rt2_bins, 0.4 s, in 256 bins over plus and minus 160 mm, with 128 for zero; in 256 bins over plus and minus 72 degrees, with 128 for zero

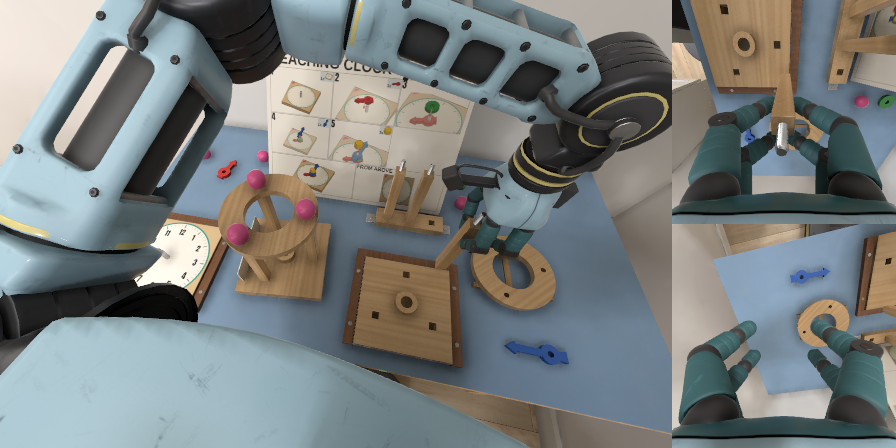R 353 -358 243, 0 0 -100, 0 100 0, 55, tips 19 -36 131, 19 36 131, -19 36 131, -19 -36 131. L 371 -107 177, -1 -1 -100, 98 18 -1, 11, tips 19 14 130, 19 -14 131, -19 -5 127, -19 5 127. Head 21 58. Camera 117 23 518, 49 19 -85, 36 -93 0

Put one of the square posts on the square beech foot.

0 128 128 128 128 128 128 129 128 128 128 128 128 128 128 128 128 128 128 128 74 116 121 128 129 128 255 128 128 128 128 128 128 128 128 128 128 128 128 128 128
